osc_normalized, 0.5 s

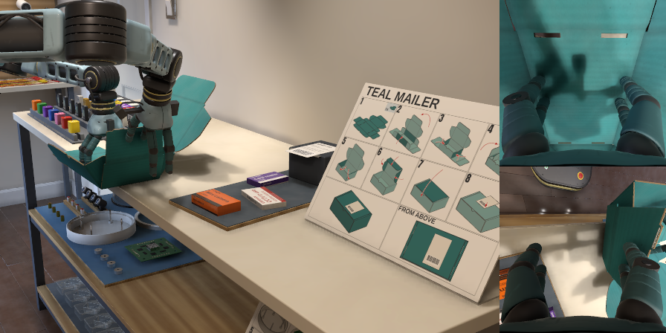R 456 -110 924, -4 38 -93, -9 92 38, 112, tips 19 -66 131, 19 65 131, -19 65 131, -19 -67 131. L 433 150 835, 0 0 -100, 100 10 0, 105, tips 19 60 131, 19 -61 131, -19 -61 131, -19 60 132. Base. Camera 19 -1390 1275, 46 85 -28, 88 -48 -1

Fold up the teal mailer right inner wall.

[-0.035, 0.370, -0.028, 0.000, 0.000, 0.000, -1.00, 0.000, 0.000, 0.000, 0.000, 0.005, -0.006, 0.000, 0.000, 0.000, 0.000, 0.000, 0.000, -0.001, 0.002, 0.000, 0.000, 0.000, 0.000, -0.81, 0.003, -0.006, 0.001, 0.000, 0.004, 0.000, 0.000, 0.005, 0.001, 0.000, -0.010, 0.002, 0.000, 0.000, 0.000]
